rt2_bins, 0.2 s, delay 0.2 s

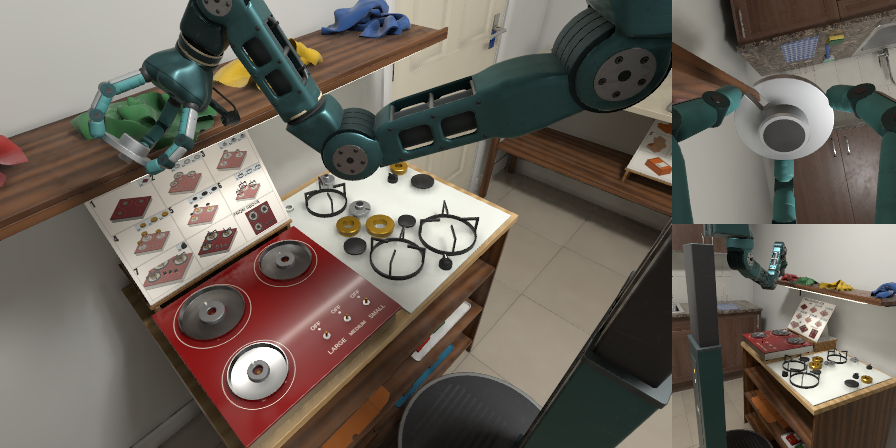R 512 450 554, 1 84 -54, -73 38 57, 74, tips 0 -46 152, 39 23 153, -39 22 152. Base. Camera -42 585 834, 55 -50 -67, -71 -70 -6

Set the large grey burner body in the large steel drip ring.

0 127 128 110 128 128 128 152 128 128 128 128 128 128 128 128 128 128 128 128
